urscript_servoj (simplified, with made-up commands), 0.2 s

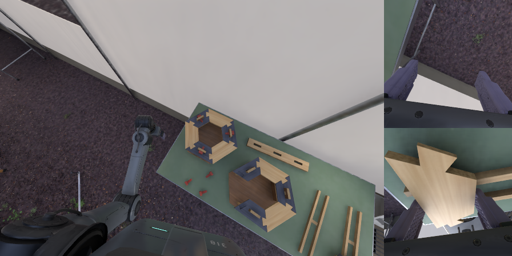R joints -6 79 -95 51 2 5 -157, -57 -854 810, -14 -40 -91, 94 -34 0, 81. L joints -3 1 4 104 6 -100 -10, 410 285 876, 0 0 -100, 0 100 0, 94. Torso joints 549. Base. Camera 214 11 1656, 35 7 -93, 19 -98 0
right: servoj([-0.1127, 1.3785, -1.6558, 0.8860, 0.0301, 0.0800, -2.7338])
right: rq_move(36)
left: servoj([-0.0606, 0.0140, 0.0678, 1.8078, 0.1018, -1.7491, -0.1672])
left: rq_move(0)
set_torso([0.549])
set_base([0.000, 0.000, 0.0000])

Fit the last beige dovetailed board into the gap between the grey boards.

right: servoj([-0.1036, 1.4626, -1.6467, 1.0103, 0.0173, 0.0508, -2.7183])
right: rq_move(72)
